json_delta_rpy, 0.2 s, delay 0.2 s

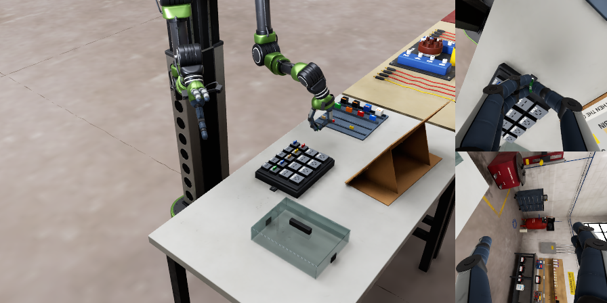R 503 -469 1258, 85 -49 -17, 15 -8 99, 126, tips 0 -75 146, 12 74 147, -12 74 147. L 492 130 941, -8 -6 -99, 81 58 -10, 0, tips 0 9 145, 12 -8 147, -12 -8 147. Base. Camera 1425 -1189 1966, -61 54 -58, 68 73 -4

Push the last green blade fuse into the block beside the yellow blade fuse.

{"left": {"position": {"x": -11.5, "y": -36.9, "z": -1.7}, "rotation": {"roll": 0.1, "pitch": 0.4, "yaw": -8.1}}}
